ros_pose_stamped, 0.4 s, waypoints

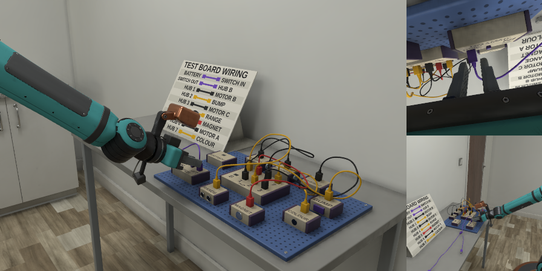R 549 -400 828, 78 -44 -45, 50 87 0, 22. Camera -285 -760 1199, 88 35 -31, 37 -93 0
pose: {position: {x: 0.5486, y: -0.3996, z: 0.8281}, orientation: {x: 0.220, y: 0.823, z: -0.132, w: 0.507}}
gripper: {position: 0.0217}

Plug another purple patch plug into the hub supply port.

pose: {position: {x: 0.5414, y: -0.3817, z: 0.8838}, orientation: {x: 0.218, y: 0.841, z: -0.097, w: 0.485}}
